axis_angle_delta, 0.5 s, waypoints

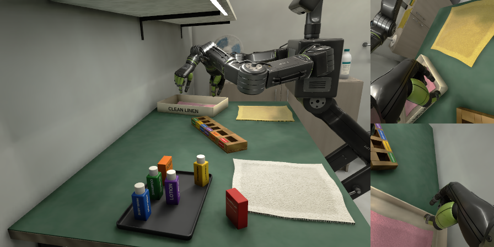R 621 2 129, 18 -3 -98, 44 89 5, 13, tips 15 27 124, 15 67 126, 6 43 74, -10 40 66, -21 39 60. L 442 92 131, 19 -4 -98, 43 90 4, 13, tips 16 -27 124, 15 -67 126, 7 -43 74, -10 -40 66, -21 -39 60. Base. Camera 332 1283 382, 21 -93 -32, -98 -20 -5

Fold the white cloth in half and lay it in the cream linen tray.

right position: -2.9 9.9 0.0; rotation: 0.19 0.84 -0.51 12.0; gripper: 1.3; thumb: 0.0 0.0 0.0; index: 0.0 0.0 0.0; middle: 0.0 0.0 0.0; ring: 0.0 0.0 0.0; little: 0.0 0.0 0.0
left position: -1.9 11.7 -0.1; rotation: 0.20 0.82 -0.54 12.4; gripper: 1.3; thumb: 0.0 0.0 0.0; index: 0.0 0.0 0.0; middle: 0.0 0.0 0.0; ring: 0.0 0.0 -0.1; little: 0.0 0.0 0.0
base: 0.0 0.1 0.1
